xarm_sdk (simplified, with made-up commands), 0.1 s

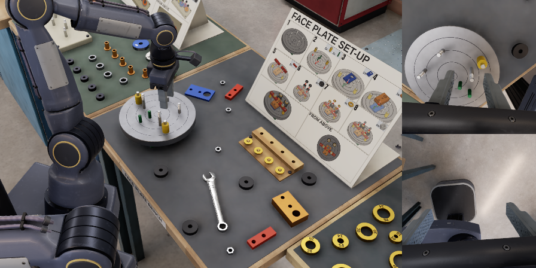R 398 -199 310, 0 0 -100, 0 -100 0, 110. L 178 473 159, 0 0 -100, 10 -100 0, 44. Base. Camera 650 -456 1046, -26 66 -70, 93 36 -1
right.set_servo_cartesian([397.6, -199.1, 310.4, -180.0, 0.1, -0.1])
right.set_gripper_position(850)
left.set_servo_cartesian([178.3, 472.6, 159.0, -179.9, -0.1, 5.6])
left.set_gripper_position(337)
base.move(0.0, 0.0, 0.0)

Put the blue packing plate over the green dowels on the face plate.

right.set_servo_cartesian([397.8, -199.0, 310.3, -180.0, 0.0, -0.1])
left.set_servo_cartesian([176.6, 525.7, 155.6, -179.9, -0.1, 4.1])
left.set_gripper_position(509)
base.move(0.0, 0.1, 0.0)
